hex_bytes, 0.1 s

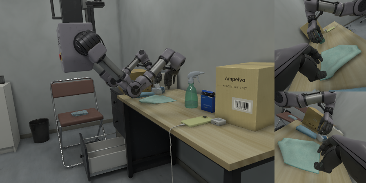R 189 243 1370, -10 98 16, -14 -17 97, 32, tips 15 23 124, 23 70 125, 5 70 125, -13 71 122, -33 71 110. L 111 244 1555, 5 98 -18, -61 17 78, 32, tips 15 -23 125, 23 -71 125, 5 -70 125, -13 -71 122, -33 -71 110. Base. Camera 1108, -1 19 98, 100 6 0

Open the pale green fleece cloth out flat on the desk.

7F880E812800800800B037FF81A8008008008008007E97FE8067E87FF7FE7E88007EA7FE819800800800ADB8007E880080480D80080080E80580181A80080481B800800800800
